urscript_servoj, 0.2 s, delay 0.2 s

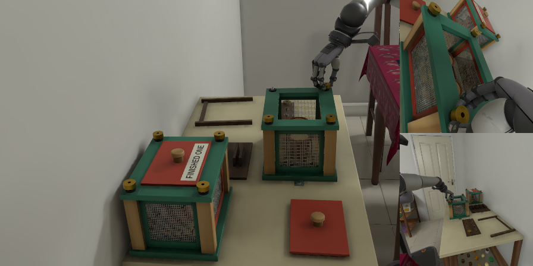R joints 141 79 42 137 -106 -57 41, 409 -168 174, -1 -1 -100, 93 36 -1, 19, tips 12 24 104, 20 54 105, 5 55 106, -8 34 54. Torso joints 737. Base. Camera 826 1042 661, -3 -90 -44, -99 8 -9
servoj([2.4544, 1.3870, 0.7369, 2.3995, -1.8518, -0.9896, 0.7147])
rq_move(196)
set_thumb([0.012, 0.024, 0.104])
set_index([0.020, 0.054, 0.105])
set_middle([0.005, 0.055, 0.106])
set_ring([-0.008, 0.034, 0.054])
set_torso([0.737])
set_base([0.000, 0.000, 0.0000])

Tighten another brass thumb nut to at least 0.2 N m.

servoj([2.3810, 1.0316, 0.8103, 2.4387, -1.9864, -1.4014, 1.8448])
rq_move(246)
set_thumb([0.015, 0.047, 0.095])
set_index([0.018, 0.042, 0.101])
set_middle([0.005, 0.042, 0.099])
set_ring([-0.008, 0.034, 0.050])
set_base([0.000, 0.000, -0.0003])
